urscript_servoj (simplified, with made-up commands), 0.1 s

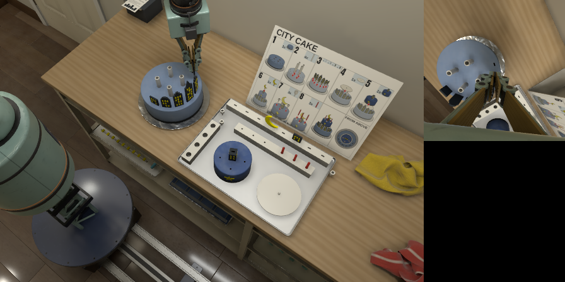R joints 28 37 122 -1 22 -75, 594 -301 165, 0 0 -100, 74 -67 0, 4. Torso joints 220. Base. Camera 18 -824 1044, 37 30 -88, 58 -81 -3
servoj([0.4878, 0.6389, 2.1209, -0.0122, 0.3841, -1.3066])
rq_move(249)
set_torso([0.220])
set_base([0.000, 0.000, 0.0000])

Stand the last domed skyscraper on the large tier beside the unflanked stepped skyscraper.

servoj([0.4921, 0.6416, 2.1200, -0.0106, 0.3821, -1.3166])
rq_move(247)
set_base([0.000, 0.000, -0.0001])
